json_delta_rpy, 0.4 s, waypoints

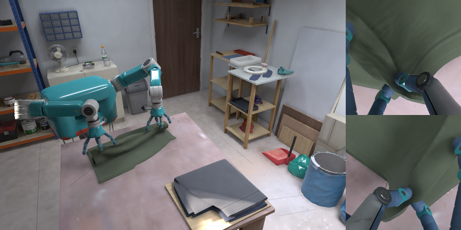R 545 -128 974, 7 -2 -100, 98 -20 7, 1, tips 0 5 119, 75 0 122, 0 19 121, -75 0 122. L 552 237 946, 0 0 -100, -98 20 0, 0, tips 0 -5 119, 75 0 122, 0 -19 120, -76 0 121. Base. Camera 1495 -460 1659, -66 57 -48, 67 75 -4

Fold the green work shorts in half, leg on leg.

{"right": {"position": {"x": 28.6, "y": -5.5, "z": -35.0}, "rotation": {"roll": 0.5, "pitch": 2.8, "yaw": -0.2}, "grip": 0.00, "thumb": {"thumb_x": 0.0, "thumb_y": 23.3, "thumb_z": -23.1}, "index": {"index_x": 0.6, "index_y": 0.0, "index_z": 0.2}, "middle": {"middle_x": 0.0, "middle_y": -38.4, "middle_z": -31.8}, "ring": {"ring_x": -0.9, "ring_y": 0.0, "ring_z": -0.2}}, "left": {"position": {"x": 12.9, "y": -3.5, "z": -18.0}, "rotation": {"roll": -0.2, "pitch": 0.2, "yaw": -0.2}, "thumb": {"thumb_x": 0.0, "thumb_y": -22.6, "thumb_z": -23.3}, "index": {"index_x": 0.2, "index_y": 0.0, "index_z": -0.1}, "middle": {"middle_x": 0.0, "middle_y": 36.8, "middle_z": -28.7}}, "base": {"forward": 0.1, "left": 0.0, "turn_left": 0.0}}
